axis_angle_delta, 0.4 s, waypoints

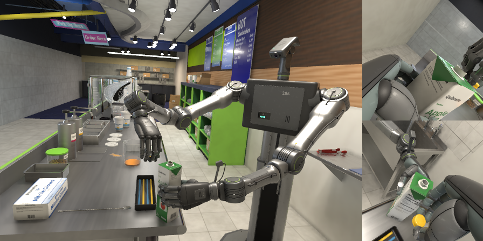R 791 -316 230, -1 0 -100, 27 96 0, 18, tips 17 38 148, 25 75 150, 4 72 149, -15 68 145, -33 70 130. L 794 -209 138, -15 -96 -24, -99 16 0, 61, tips 18 -17 148, 25 -95 149, 5 -96 149, -14 -96 145, -33 -106 130. Camera 1430 272 559, -80 -56 -19, -58 81 6

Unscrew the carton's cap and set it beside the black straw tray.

right position: 0.0 -6.8 -5.3; rotation: -0.01 -0.01 -1.00 19.9; gripper: 0.3; thumb: 0.3 1.8 -0.6; index: -0.1 -1.4 -0.4; middle: 0.1 -0.4 -0.2; ring: 0.0 0.0 -0.1; little: 0.0 0.1 0.0
left position: 0.0 0.0 0.0; rotation: -0.13 0.86 -0.50 0.1; gripper: 4.7; thumb: 0.2 -3.4 -0.8; index: -0.1 1.8 -0.2; middle: 0.0 1.1 -0.2; ring: 0.0 0.4 -0.1; little: 0.0 -0.1 0.0
